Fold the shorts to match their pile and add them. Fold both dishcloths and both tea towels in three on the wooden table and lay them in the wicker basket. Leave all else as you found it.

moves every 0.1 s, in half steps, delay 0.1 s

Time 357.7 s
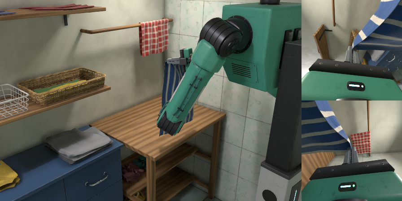C523 R567600657425523562483403515002e678644600 L521599608417523550517597484002e524642519

R526524475484500485500 L526524475486500486500e577526485
R523528478487500484500 L524528476487500487500e576522479
R519534479489500486500 L520534478489498486500e573518474
R518540481487500487500 L518540481489498486500e572516471
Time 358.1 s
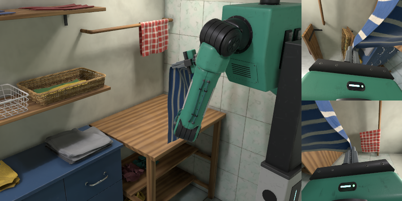C523 R573606652428538558472407526002e681643599 L526605603420537547528592474002e541647514

R515544481487500487500 L517546483487500487500e573514467
R513544484487500487500 L513544484489500488500e566510469
R508528491 L509528489493500492500e541504481
Le514502496
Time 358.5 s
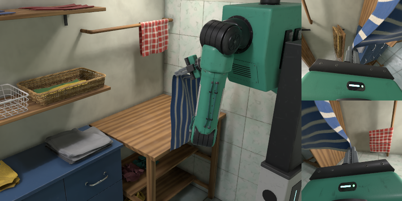C523 R576615649432549554464413534002e684643597 L529615600424548543536587466002e554649508

hold
hold
hold
hold
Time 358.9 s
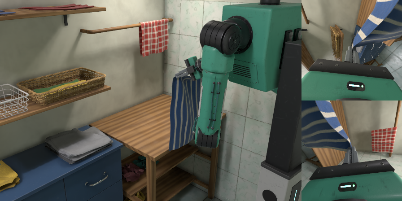C523 R576616649432549554464413534002e684643597 L529615600424549543537587466002e554649508

R499498494 L499498494
R497498495 L497500495
hold
hold
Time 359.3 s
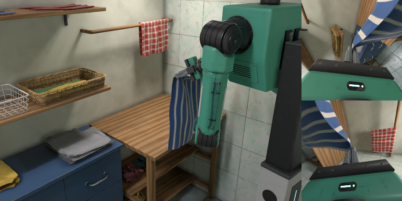C523 R576615649432549554464413534002e684643597 L529615599424549543536587466002e554649508

hold
hold
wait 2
R501500496 L500500497
R500506497e499508504 L500508497e500508500
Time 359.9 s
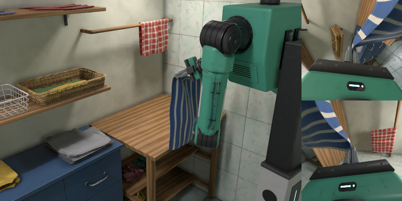C523 R576616649432549554464413534002e684643597 L529616599424549543536587466002e554649508

R500518497e496520505 L501520496e500520500
R500530497e496534505 L500530497e500532503
R500540497e499540502 L500538497e500540500
R501548498e503542497 L500548497e499542494
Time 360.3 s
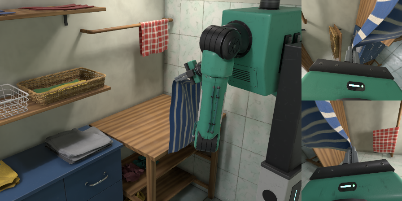C523 R575622649432549554464413534002e684650597 L529622599424549543536587466002e554655507

R503550497e504542495 L500550497e501542493
R501546496e501542498 L503546497e500542497
R501540496e499542502 L503542497e500542500
R500538497e497542503 L500540497e499542502
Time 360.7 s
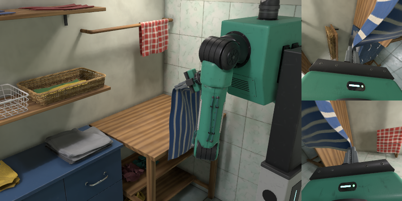C523 R576633649432549554464413534002e685659596 L529633599424549543536587466002e554665506

R500540497e497542503 L500540497e499542502
R500540497e497542503 L500540497e500542503
R500540497e496542502 L500540497e500542503
R501538496e496542502 L500538497e500542503
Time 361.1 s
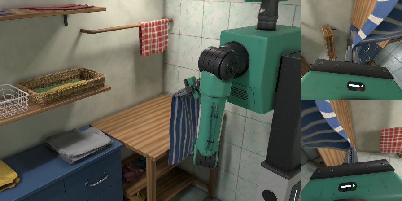C523 R576642649432549554464413534002e685668596 L529643599424549543536587466002e554674506

R501538496e496542502 L501538498e500542503
R500540497e497542503 L501540498e500542503
R501542498e499542502 L500542497e500542500
R501542498e499542502 L500542497e500542500
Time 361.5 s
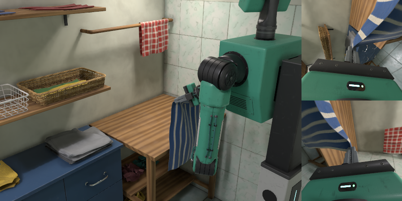C523 R576652649432549554464413534002e685678596 L529652599424549543536587466002e554684506

R500540497e496542502 L500540497e500542500
R500534497e493542505 L500534497e501540506
R500526497e488542511 L500526497e501540511
R500514497e491528508 L501514498e501526508
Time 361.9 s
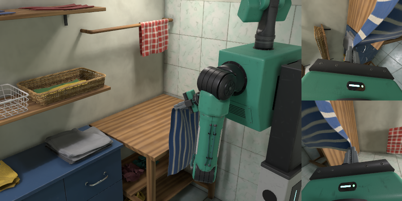C523 R576660649432549554464413534002e684687597 L529660599424549543536587466002e554693507

Re495510503
L501500496
hold
hold
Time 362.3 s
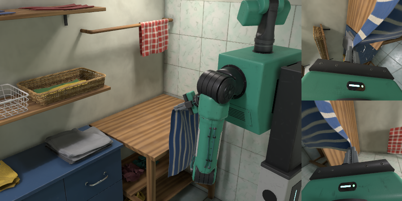C523 R576660649432549554464413534002e684688597 L529660599424549543536587466002e554694508

R501500498
hold
hold
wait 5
R486500511500500497500 L486498511
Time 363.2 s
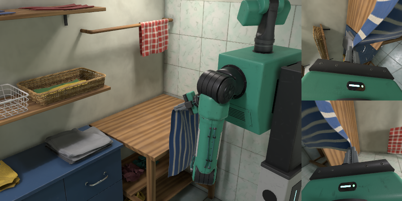C523 R576660649432549554464413534002e684688597 L529660599424549543536587466002e554694508

R469500526 L469500526498500499500
R462502534498500499500 L461502533
R464502532 L462502531
R466502529498500499500e461500523 L466502529
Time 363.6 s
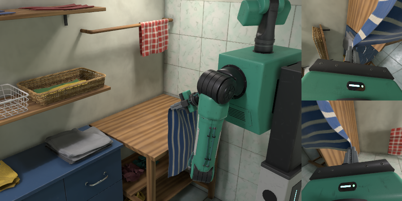C523 R569661655433551554463414535002e676689604 L522661605424550542537586465002e551693513

R469502529e462500521 L466502529
R468504530e466498524 L463504529500500497500
R465506531e466498526 L465506531
R464506532500500497500e464496525 L465506531498502499500
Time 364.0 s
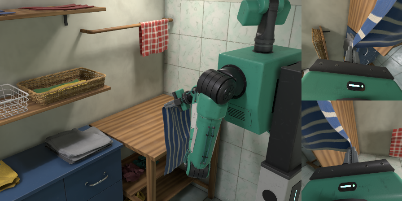C523 R562662662433551554463414536002e668688609 L515662612425551542538586465002e547692519

R465506531e464494522 L465506531
R466506529e467494522 L463506529
R466506529498500499500e468494523 L466508529
R466506532e467494522 L466506529498500499500
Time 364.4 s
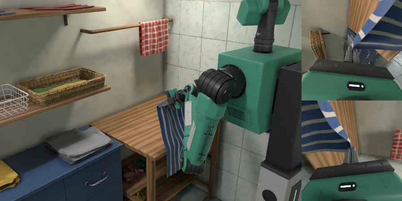C523 R554664670434553554462415536002e661687614 L507664620425551542538585464002e542691523

R466508532 L465508531
R465510531498500499500 L465510531500500497500
R465510531 L465512531500500497500
R465512531500500497500 L465512531498500499500
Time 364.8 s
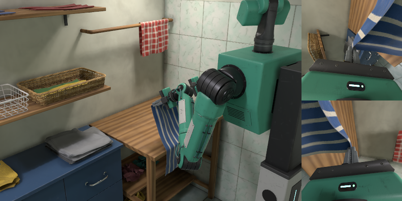C523 R546667678434554553461416537002e654685619 L499666627426553541539584463002e539689528

R465514531498500496500 L463514529498500499500
R465516531 L465516531500500497500
R465518531498500499500e467490512 L465520531498500496500
R465520531498500499500e466490511 L465520531
